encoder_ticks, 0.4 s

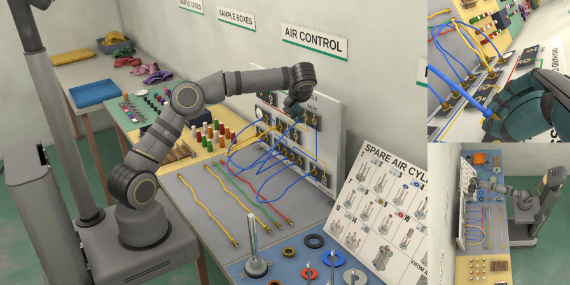R joints -19 47 -51 59 -105 -86 60, 613 40 296, 34 -2 -94, 4 100 -1, 8, tips 13 30 104, 19 49 104, 3 51 104. Torso joints 581. Base. Camera -82 -921 881, 34 81 -48, 89 -44 -12
1833,2582,1466,2719,859,1071,2734,8,13,30,104,19,49,104,3,51,104,581,0,0,2048

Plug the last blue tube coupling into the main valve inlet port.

1863,2607,1481,2672,872,1055,2727,0,15,44,98,17,39,100,4,47,103,581,0,0,2048
